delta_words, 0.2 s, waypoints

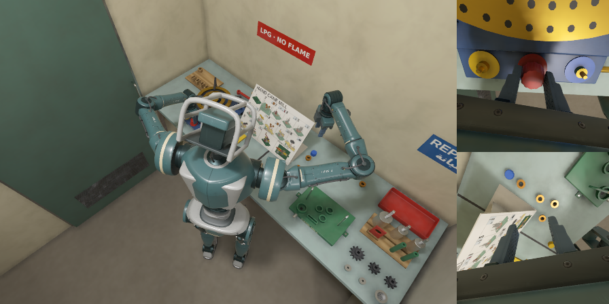R 419 980 780, 0 100 0, 4 0 -100, 46. L -245 1245 1085, 0 100 1, 54 1 -84, 34. Base. Camera 2153, -1 83 56, 100 2 0

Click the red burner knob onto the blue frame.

R right 0 L down 5 close 34 B500500500
